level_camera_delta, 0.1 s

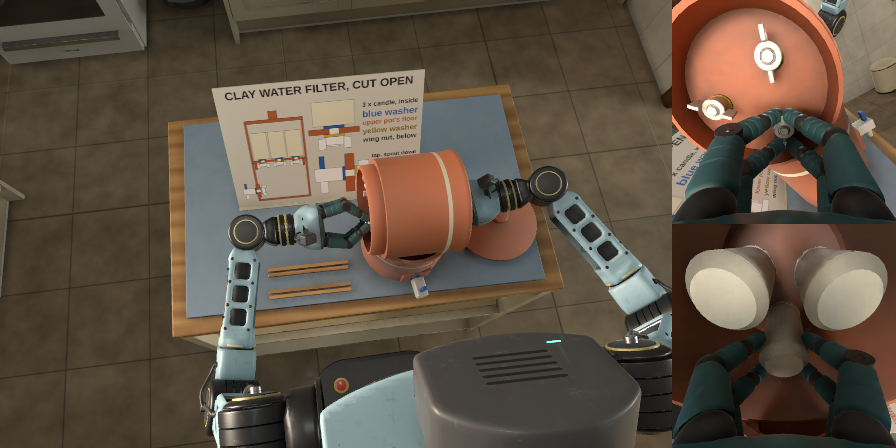R 171 912 330, -96 23 -15, -13 9 99, 35, tips 18 -26 130, 19 25 130, -19 24 130, -19 -24 130. L 50 907 314, 99 6 14, 8 56 -83, 0, tips 19 5 130, 19 -8 131, -19 -5 130, -19 8 130. Base. Camera 1941, 0 95 32, 100 0 0

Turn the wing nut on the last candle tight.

R500499500500500500492t500499500i500501500m500501500r500499500 L500499500500500499500t500501500i500499500m500499500r500501500 B500500500
